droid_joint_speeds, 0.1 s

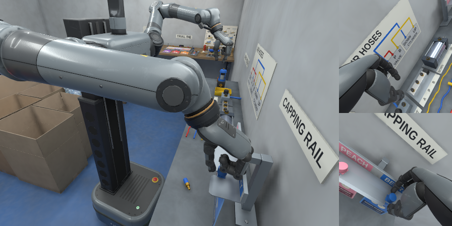R joints 103 101 -106 99 -80 47 -168, 573 -351 1063, 0 -1 -100, 100 8 0, 14, tips 16 25 123, 25 66 125, 6 44 75, -13 40 67. L joints 59 134 -43 138 122 -48 12, 437 327 1141, -1 0 -100, -95 30 1, 13, tips 17 -26 124, 25 -67 125, 6 -44 75, -13 -40 67. Torso joints 640. Base. Camera 565 -643 1358, -33 79 -51, 91 41 3

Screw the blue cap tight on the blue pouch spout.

[0.00, 0.00, 0.00, 0.00, 0.00, 0.00, 0.00, 0.86, 0.009, 0.025, 0.000, 0.000, -0.015, 0.007, 0.000, 0.000, 0.000, 0.000, 0.000, 0.000, 0.00, 0.00, 0.00, 0.00, 0.00, 0.00, 0.00, 0.86, 0.000, 0.000, 0.000, 0.000, 0.000, 0.000, 0.000, 0.000, 0.000, 0.000, 0.000, 0.000, 0.000, 0.000, 0.000, 0.00]
